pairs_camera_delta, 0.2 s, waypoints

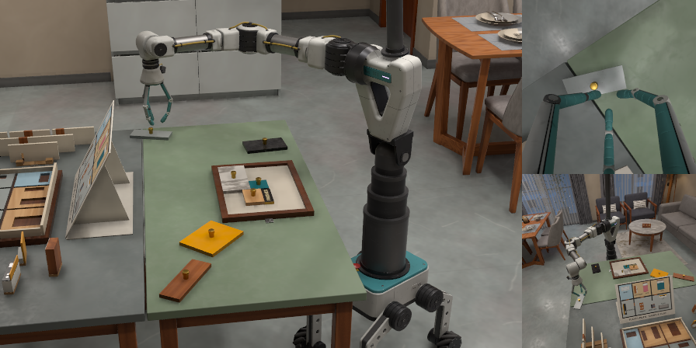R -390 -200 2815, 2 90 43, 61 32 -72, 35, tips 0 -24 199, 20 12 200, -21 12 200. Base. Camera 1121, -1 -90 -44

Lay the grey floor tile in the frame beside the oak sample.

position x=-25 y=+2 z=+32 rotation rx=+0.5 ry=-0.3 rz=+0.8 grip=-1 thumb thumb_x=+0 thumb_y=+1 thumb_z=+0 index index_x=+0 index_y=+0 index_z=+0 middle middle_x=+0 middle_y=+0 middle_z=+0 | base forward=+0 left=+0 turn_left=+0.0
